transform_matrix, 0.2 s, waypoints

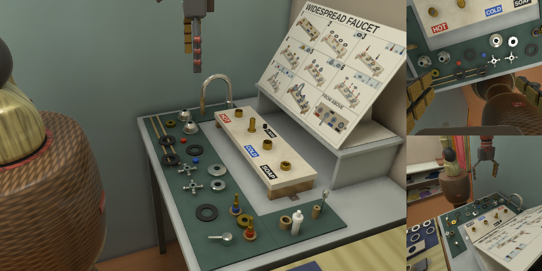R 454 206 298, 0 0 -100, 0 -100 0, 132. Camera 398 -597 599, 8 83 -55, 100 -10 -1
matrix: 1.000 0.000 -0.001 0.454 0.000 -1.000 -0.001 0.206 -0.001 0.001 -1.000 0.298; gripper: 0.132

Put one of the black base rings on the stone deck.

gripper: 0.092
